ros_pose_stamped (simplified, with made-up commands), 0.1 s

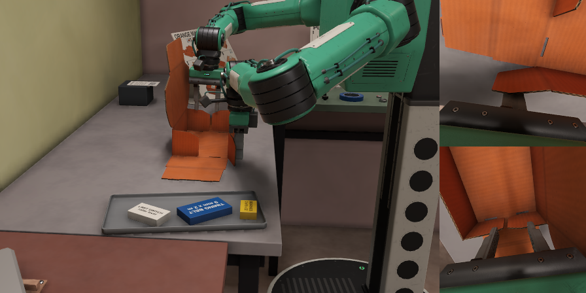R 488 -124 84, 4 1 -100, 99 -13 4, 52. L 397 162 29, 0 0 -100, -11 -99 0, 0. Base. Camera 458 1380 465, -1 -95 -32, -100 1 1
right_pose: {position: {x: 0.4876, y: -0.1236, z: 0.0837}, orientation: {x: 0.751, y: 0.660, z: 0.016, w: 0.010}}
right_gripper: {position: 0.0519}
left_pose: {position: {x: 0.3972, y: 0.1621, z: 0.0295}, orientation: {x: -0.999, y: 0.053, z: 0.000, w: 0.001}}
left_gripper: {position: 0.0000}
base: {forward: 0.0000, left: 0.0000, turn_left: 0.000}

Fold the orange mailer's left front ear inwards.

right_pose: {position: {x: 0.4830, y: -0.1228, z: 0.0713}, orientation: {x: 0.750, y: 0.661, z: 0.003, w: -0.004}}
right_gripper: {position: 0.0514}
left_pose: {position: {x: 0.4322, y: 0.1718, z: 0.0316}, orientation: {x: -0.999, y: 0.053, z: 0.000, w: 0.002}}
